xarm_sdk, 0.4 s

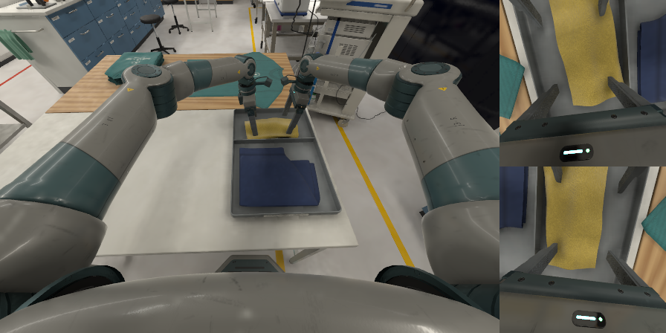R 771 -181 848, -2 17 -99, 100 3 -1, 123. L 761 -24 846, 0 -18 -98, -100 -2 1, 123. Base. Head 0 54. Camera 129 -1 1382, 58 0 -82, 0 -100 0
right.set_servo_cartesian([770.8, -181.2, 848.0, -179.3, -9.9, 91.4])
right.set_gripper_position(819)
left.set_servo_cartesian([761.4, -24.5, 846.3, 179.6, -10.1, -88.6])
left.set_gripper_position(817)
base.move(0.0, 0.0, 0.0)
head.move(0.0, 54.5)

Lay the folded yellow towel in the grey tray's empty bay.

right.set_servo_cartesian([770.2, -181.9, 857.4, -180.3, -9.9, 91.5])
right.set_gripper_position(820)
left.set_servo_cartesian([761.0, -24.2, 857.2, 180.5, -10.1, -88.8])
left.set_gripper_position(818)
